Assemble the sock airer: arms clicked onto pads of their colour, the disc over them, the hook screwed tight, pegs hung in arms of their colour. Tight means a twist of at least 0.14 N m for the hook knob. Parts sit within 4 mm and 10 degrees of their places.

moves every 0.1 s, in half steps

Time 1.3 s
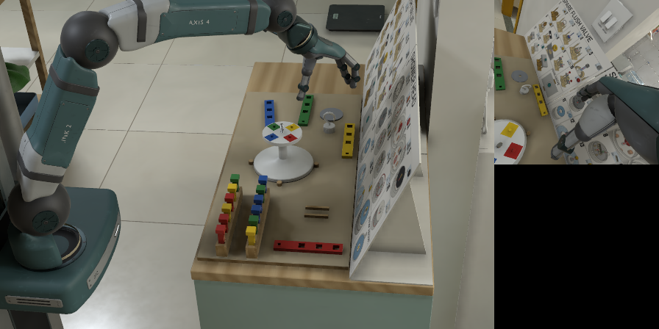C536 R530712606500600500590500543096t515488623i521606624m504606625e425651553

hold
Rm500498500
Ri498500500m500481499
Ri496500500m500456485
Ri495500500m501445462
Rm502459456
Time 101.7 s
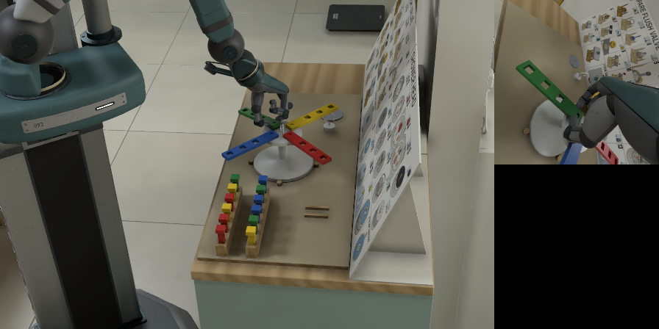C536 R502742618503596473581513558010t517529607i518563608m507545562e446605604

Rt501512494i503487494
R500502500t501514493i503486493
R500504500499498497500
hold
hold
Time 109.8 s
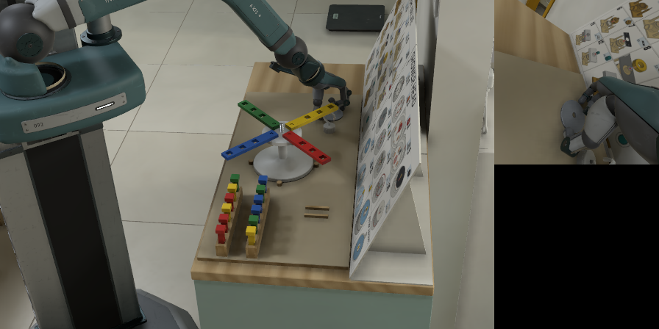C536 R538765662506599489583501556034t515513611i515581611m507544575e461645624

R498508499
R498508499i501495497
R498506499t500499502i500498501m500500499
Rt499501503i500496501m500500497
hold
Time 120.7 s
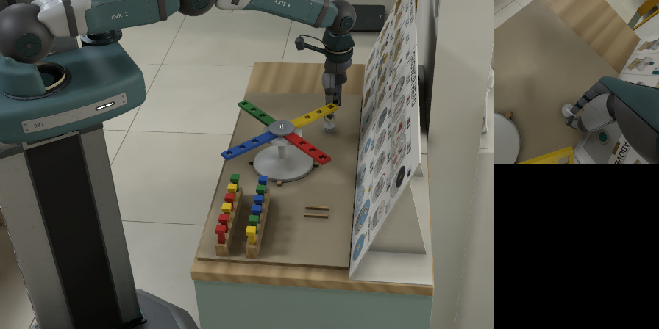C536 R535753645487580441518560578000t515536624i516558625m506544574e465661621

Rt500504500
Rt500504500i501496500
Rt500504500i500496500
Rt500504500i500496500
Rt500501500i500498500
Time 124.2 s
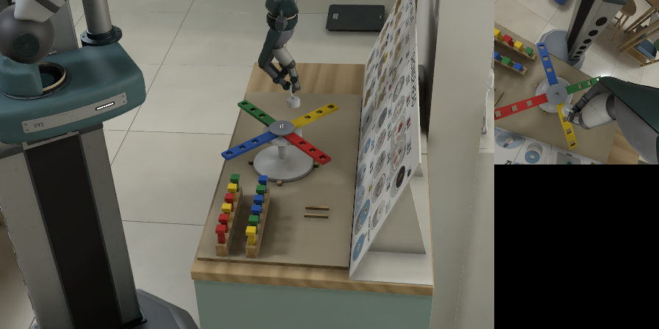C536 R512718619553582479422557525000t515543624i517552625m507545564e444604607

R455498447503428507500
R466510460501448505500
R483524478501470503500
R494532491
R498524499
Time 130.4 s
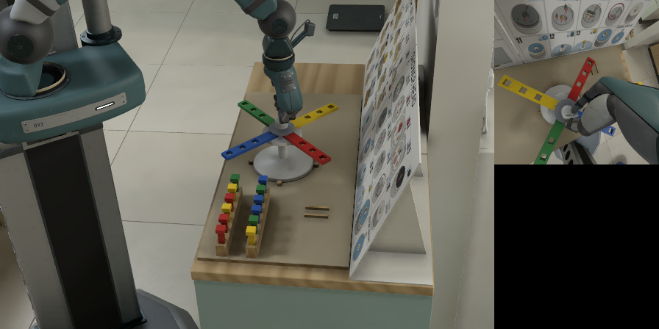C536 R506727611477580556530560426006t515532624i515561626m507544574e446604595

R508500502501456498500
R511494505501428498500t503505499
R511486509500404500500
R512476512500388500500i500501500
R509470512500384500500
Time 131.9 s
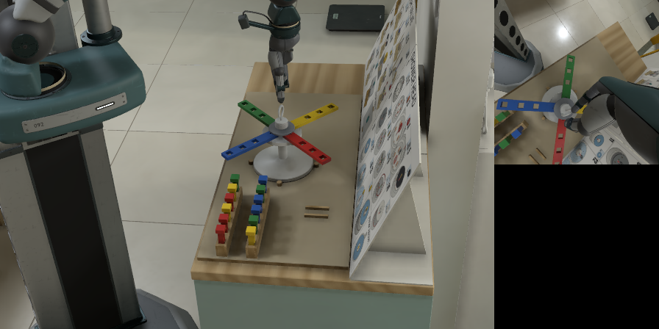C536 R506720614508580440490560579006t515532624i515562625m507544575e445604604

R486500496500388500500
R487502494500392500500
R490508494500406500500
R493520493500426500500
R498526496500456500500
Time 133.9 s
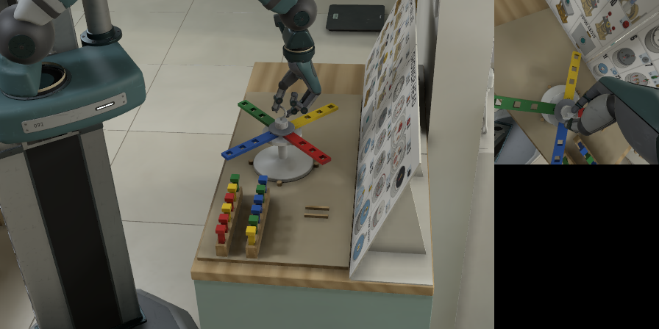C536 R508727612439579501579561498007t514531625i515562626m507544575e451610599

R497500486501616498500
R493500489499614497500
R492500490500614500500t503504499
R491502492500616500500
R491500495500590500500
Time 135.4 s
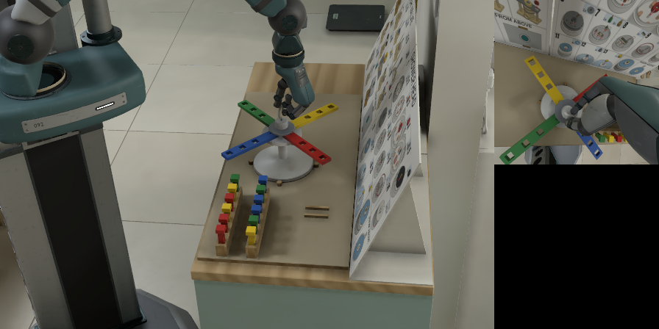C536 R507726612451580535565560454000t515535623i516556624m507544572e448606596

R509468512500384500500t500498501
R504470512500384500500
R501478514500386500500i500502500
R498488515499386502500
R494496513499386502500
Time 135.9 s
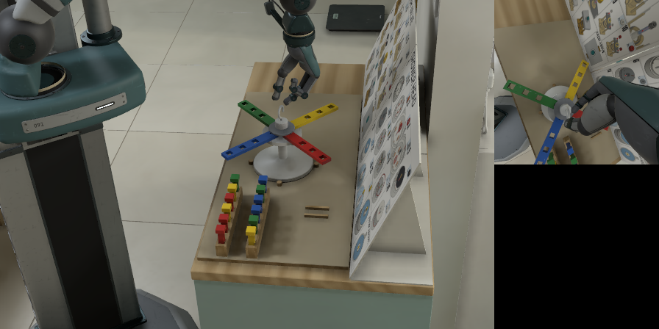C536 R508720613445580474572561534006t515532625i516561625m507544574e448607600

R493498512500388500500
R489500510500388500500
R488500509500386500500
R487500506500386500500
R485500502499388502500
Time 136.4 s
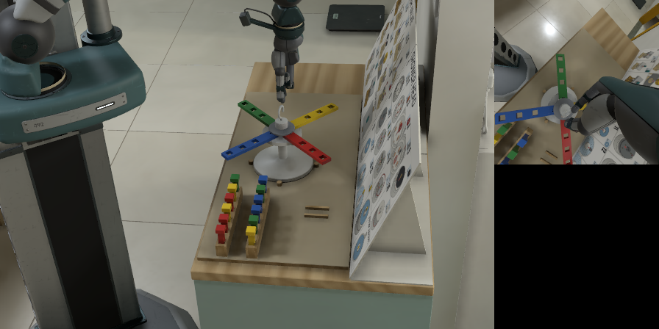C536 R507720614495580440507560580006t515532625i516562625m507544574e446605604

R485500498499388502500
R486500496500388500500
R487502494500392500500
R490508494500406500500
R493518493500426500500
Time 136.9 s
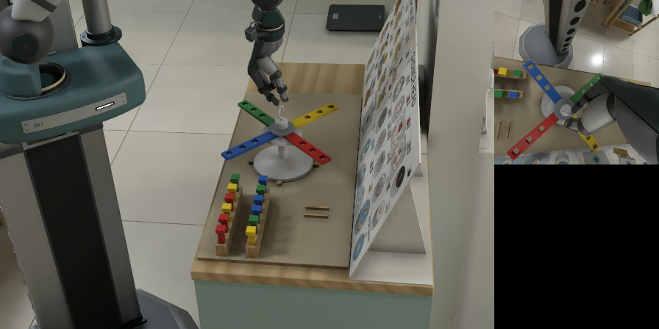C536 R505722613546580461439560552006t515532625i516562625m507544574e441600604

R498526496500456500500
R501530498500490500500
R502524501500524500500
R504516505500552500500
R507506507500578500500
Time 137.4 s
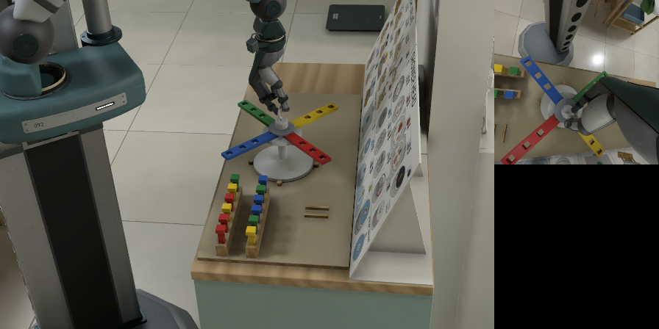C536 R506728613540580455447560560006t515532625i516562625m507544574e444603605

R510502506499600502500
R514500504499612502500
R515502502500616500500
R514500499498616499500
R515500495498616499500t501501499
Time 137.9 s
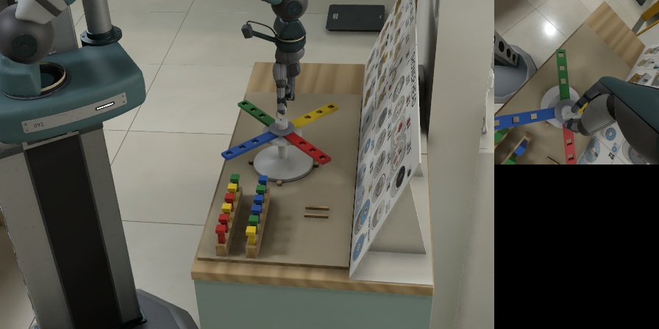C536 R507728614481579442524561576007t514531625i516562625m507544574e449609605

R512500491498616499500t502502499
R511500490499616497500
R507500488499616497500i499499500
R506500487498614499500t502503500
R503500488500614500500
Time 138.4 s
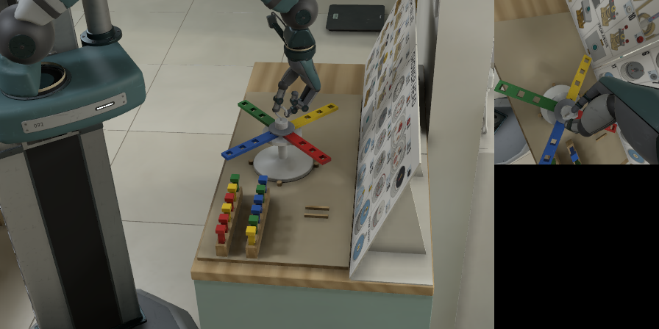C536 R508728612440579488578561515007t514530625i515561625m507544574e452610600

R499500486499616497500
R497498486499616497500t503504499
R493500489500616500500
R492500490500616500500t504504499
R491500492501616498500t504504499
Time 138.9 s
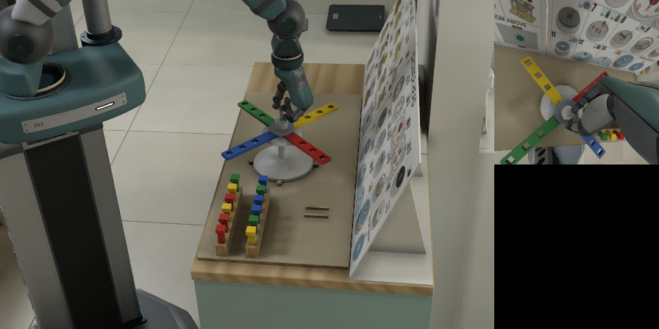C536 R507728611462580546551560439007t514531624i515562625m507544574e448606596

R491500495501590498500
R497500498500544500500t504505499
hold
Rt504504499
R503500499500500500500
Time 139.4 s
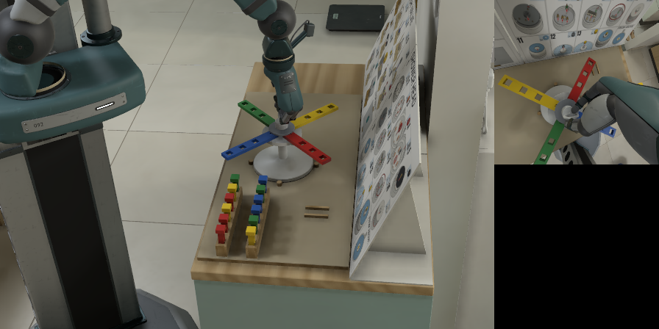C536 R506728611478580556530560426006t515532624i515561625m507544574e446604595

hold
Rt504505499
hold
R503498502500484500500
R508498502500458500500t505505499
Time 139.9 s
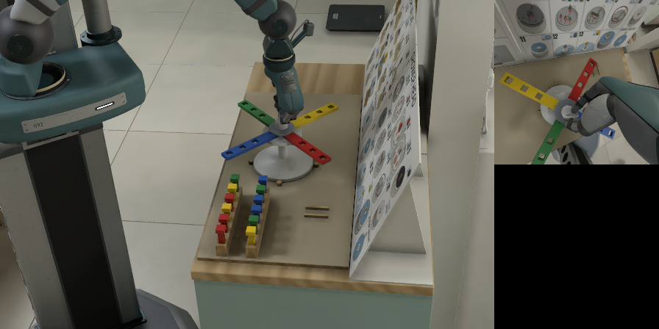C536 R506728611474580554536560428005t515532624i515561625m507544574e446604595

R511494505500428500500
R514484508500402500500
R512474512499388502500
R508470514499384502500t501504500
R503472514500386500500t498499500
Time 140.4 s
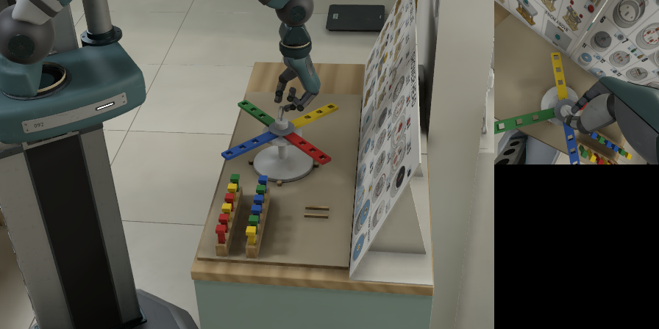C536 R508722612441580511578560485001t519536624i515561625m507544574e448606597

R501478514500388500500t496497501
R499486513500386500500t497496500
R494494513501386503500
R493498512501388503500
R489500510500388500500
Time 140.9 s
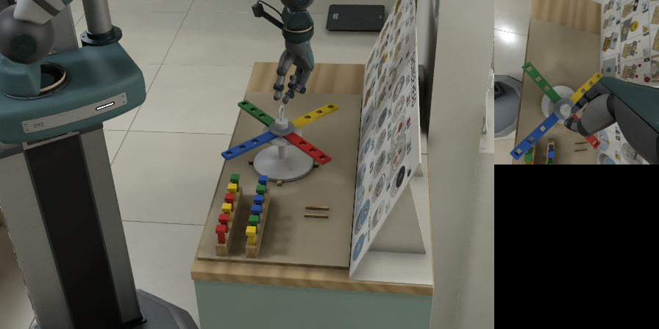C536 R507720613460579454552561560005t516532624i515561625m507544574e448607602

R488500509500386500500
R485500505500386500500
R486500501500386500500
R485500498500386500500
R488500497500388500500
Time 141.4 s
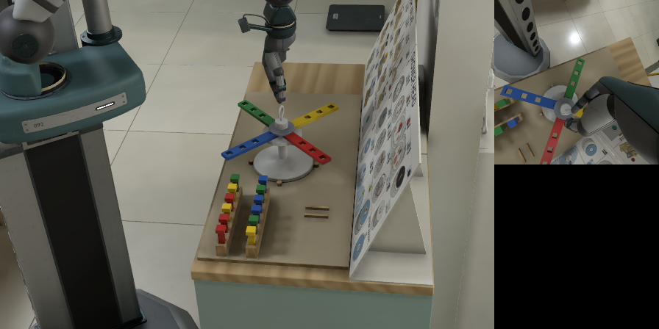C536 R506720613520580443473560575006t516532624i515561625m507544574e443603605

R489502495500394500500
R490508494500406500500
R493520493500426500500
R496526495500456500500
R500530500500490500500
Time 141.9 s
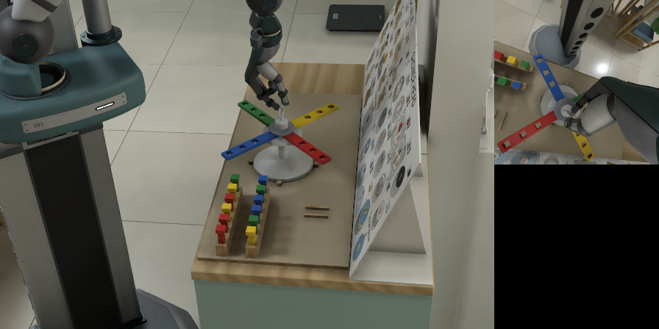C536 R505724613550580467433560544006t516532624i515561625m507544574e441601604

R502524504500524500500
R504516505500552500500
R509506505500578500500
R511502505499600502500
R514500504499612502500
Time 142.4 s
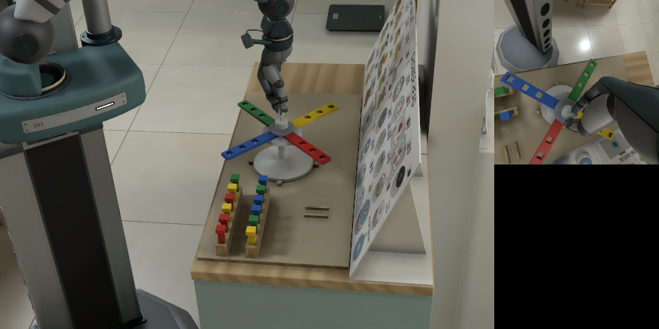C536 R506727614519580443473560575006t515531624i515561625m507544574e446606606

R513502501500616500500i500501500
R514500499498616499500
R514500497498616499500t500501500
R514500492498616499500
R511500490498616499500t501503500
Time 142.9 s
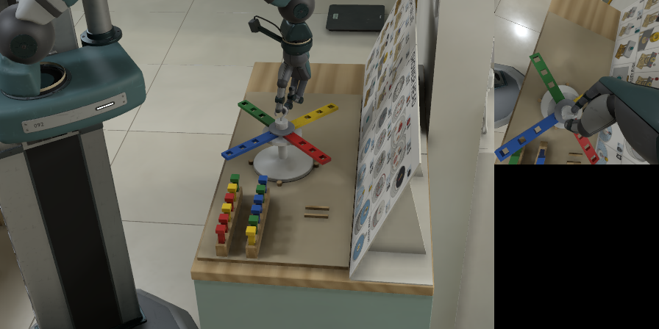C536 R508727613458579455553561559008t514530624i516562625m507544574e451610603

R507500488499616497500
R506500487499616497500
R502500485498616499500
R499500486500616500500t502504500
R497500486499616497500t503504500
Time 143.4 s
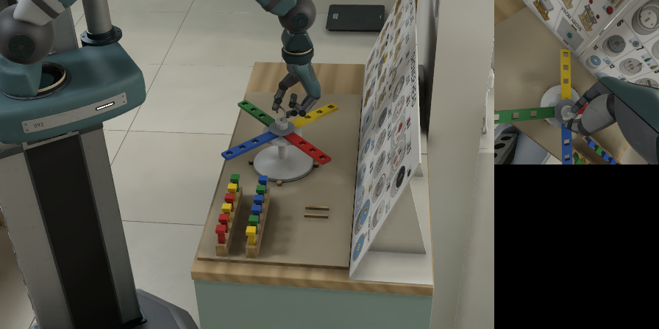C536 R508728612441579514577561481007t513531625i516562625m507544574e451609598

R494502487499616497500
R493500489500616500500t504504499
R491502492500616500500t504504499
R491502495500590500500i499500501
R497500498500544500500
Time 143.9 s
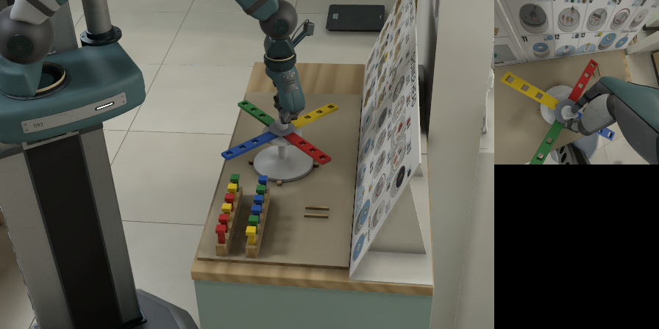C536 R507728611476580555532560427007t514531625i515562626m507544574e447604595

R500500500500512500500t504505499
Rt504505499
Ri500499499
Rt505505499
hold
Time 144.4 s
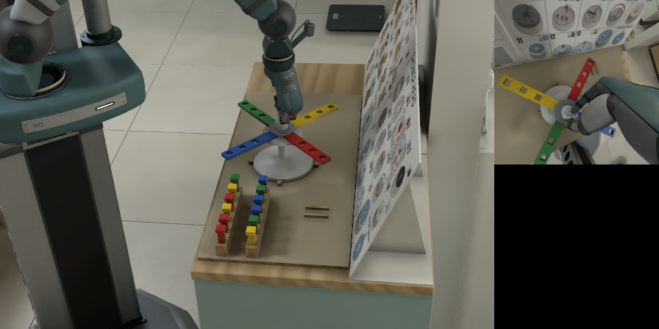C536 R506728611478580556530560426006t515531625i515561625m507544574e446604595

R505502503500484500500t504505498
R507502504500458500500
R510496506500428500500i500501500
R513488510500404500500
R512478512499390502500
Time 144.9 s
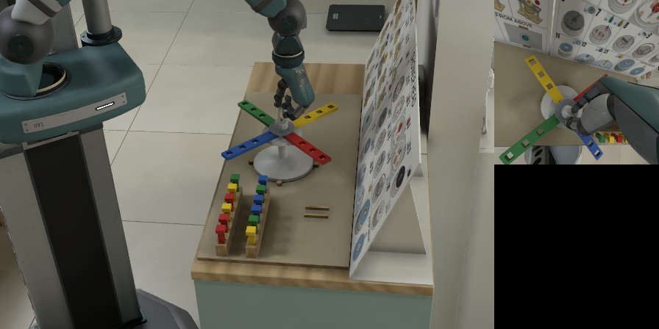C536 R507726612451580535565560454004t518534624i515561625m507544574e448606596

R509470512499386502500
R504470512500384500500t499499501
R501478514500386500500t497497501
R498486515502386501500
R494494513501388503500t498498500
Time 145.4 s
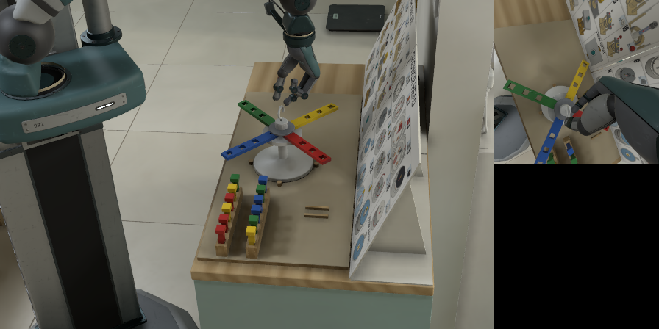C536 R508720613445580474572561534004t516533624i515562625m507544574e448607600

R493500512502388501500
R489502510502388501500
R488500509500386500500
R485498505500386500500
R485498502500386500500
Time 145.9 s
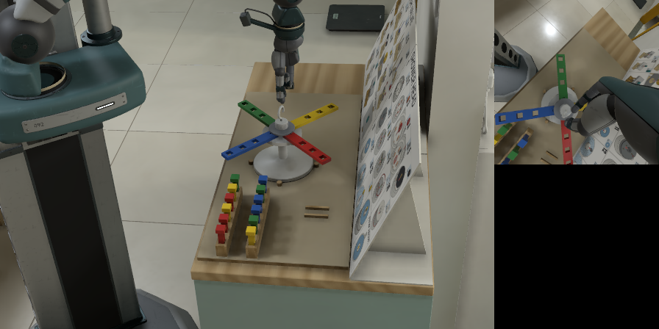C536 R507720614495580440506560580005t516532624i515562625m507544574e446605604

R485500498500386500500
R488502497500388500500
R489502495500392500500
R491508492500406500500
R493518493500426500500
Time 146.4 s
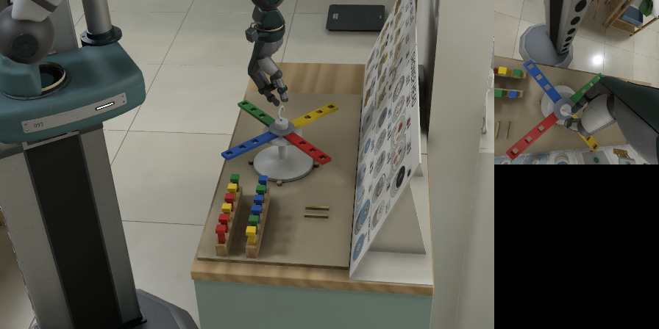C536 R505722613546580461439560552005t516532624i515562625m507544574e441601605

R496526495500456500500
R500530500500490500500
R503526502500524500500
R504516505500554500500
R507506507500578500500
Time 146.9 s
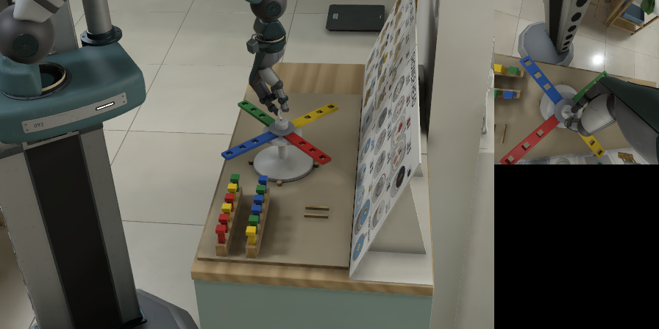C536 R506728614540580455447560560006t515532624i515562625m507544574e444604605

R510502506500600500500
R512500503499612502500t500500501
R513500501499616502500
R514500499500616500500
R514500497498616499500i500499500
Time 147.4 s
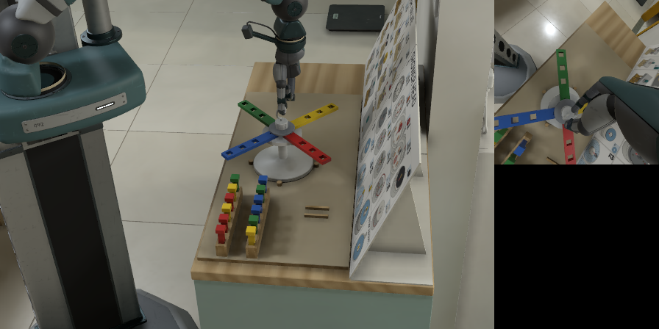C536 R507728614481579442524561576008t514530625i516562625m507544574e449609605

R512500491498616499500t502502499
R511500490498614499500t502503499
R507500488498616499500t503503499
R506500487499616497500
R501500487499616497500
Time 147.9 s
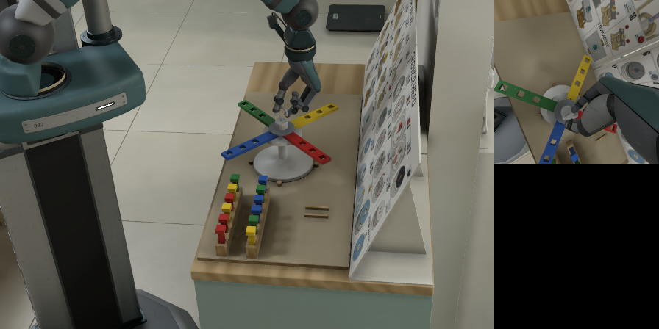C536 R508728612440579488578561515007t514530625i516562626m507544574e452611600

R498500487499616497500t503504500
R497500486498616499500t504504500
R495500490500616500500t504504499
R492500490501616498500i499499500
R491500492499616497500t505504499
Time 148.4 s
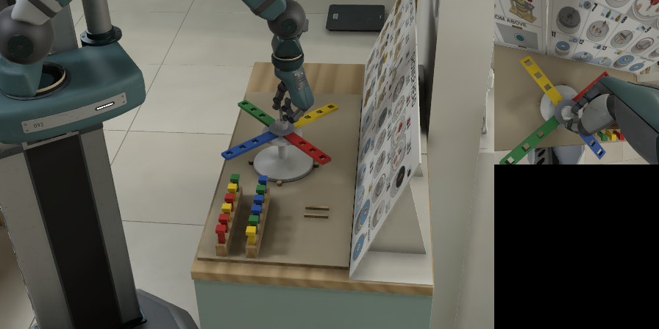C536 R507728611462580546551560439007t514531624i515562626m507544574e449606596

R491500495501590498500t505505499
R497500498500544500500
Rt505505499
Ri500500499
hold
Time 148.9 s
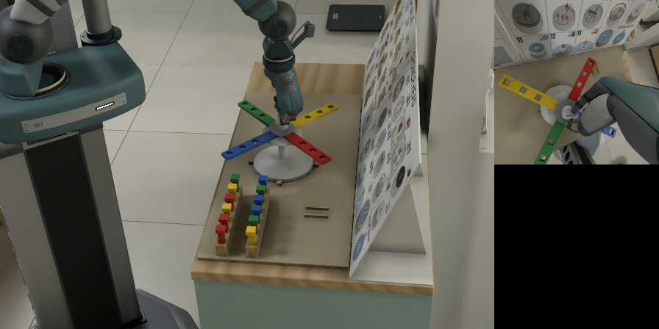C536 R507728611477580556530560426006t514531624i515561625m507544574e446604595

Rt505505499i500501500
R505500503500484500500
R507498504500458500500t505505499
R510492506500430500500
R511484509500404500500
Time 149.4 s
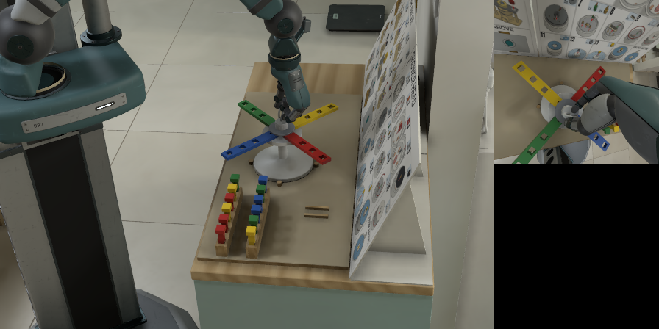C536 R507727611459580544554560442005t517533624i515562625m507544574e448605595

R512476512500390500500
R509470512500386500500
R503472514501386503500t498499500
R501478514501386503500t496497501
R498486515502386501500t496496501
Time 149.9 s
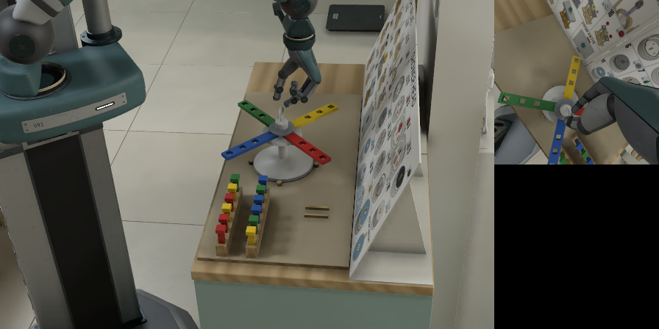C536 R508721613441579486577561518004t517534624i515562625m507544574e449607599

R494494513502386501500
R491500511502388501500
R489500510502388501500
R488500509502386501500
R485500505500386500500
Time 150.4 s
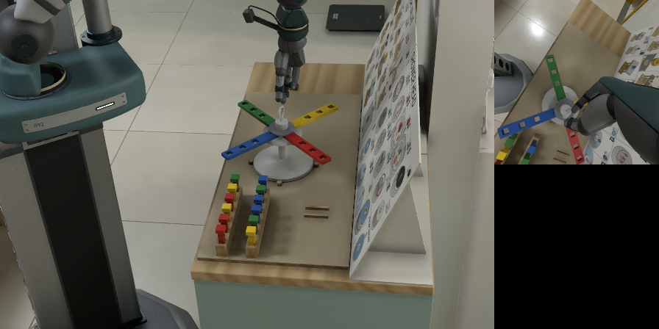C536 R507721614482579442522561576006t515532624i515562625m507544574e447606604

R487500502501386498500
R487498499501388498500
R486500496500390500500
R487502494500392500500
R490510494500406500500
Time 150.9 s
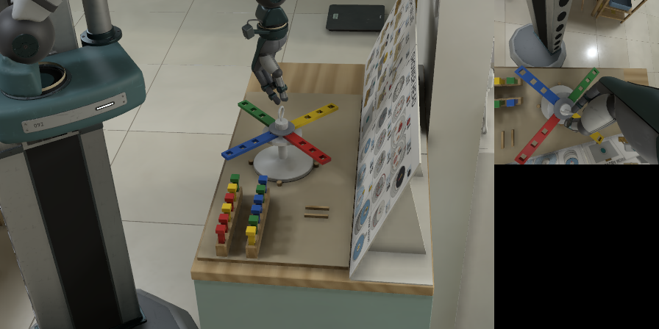C536 R506721614540580455447560560006t515532624i515562625m507544574e442601605

R493520493500426500500
R498526496500456500500
R500528500500490500500
R501524503500524500500
R504516505500552500500
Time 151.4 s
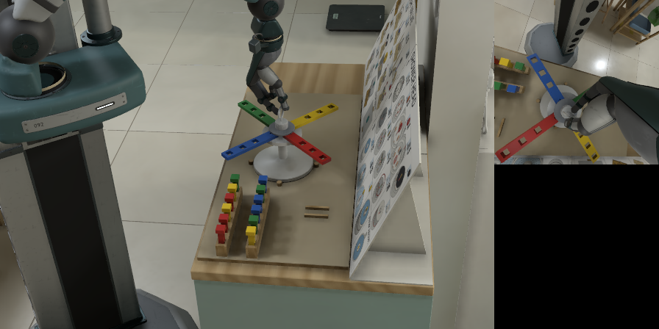C536 R506727614546580461439560552006t515532624i515562625m507544574e443603605

R509506505499578502500
R511502505499600502500
R514500504499612502500
R513500501500616500500
R514502499498616499500
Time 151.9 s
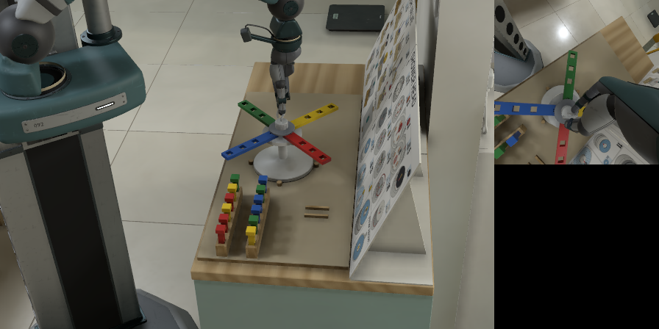C536 R507728614493580440507561579007t514531625i516562626m507544574e448608606

R514500497498616499500
R512500491498616499500i500499500
R511500490498616499500t502503499
R507500488498616499500t503503499
R506500487499616497500
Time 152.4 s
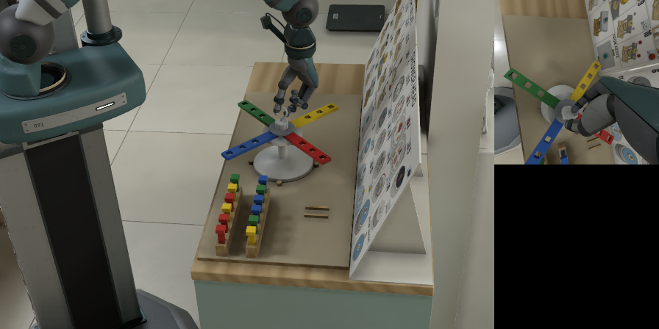C536 R508728613443579476573561531007t514531624i516562626m507544574e452611601

R502500485499614497500i499500500
R498500487499614497500t503503500
R497500486498616499500t504504500
R493500489500616500500
R492500490501616498500t504504499
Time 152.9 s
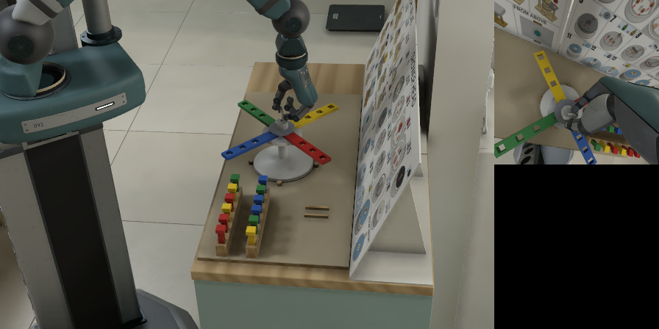C536 R507728611452580537563560451007t514531625i515562626m507544574e450607596

R491500492499616497500t504504499
R491500495501590498500i500499499
R496500500500544500500
R502500501500512500500
R502500501t505504499
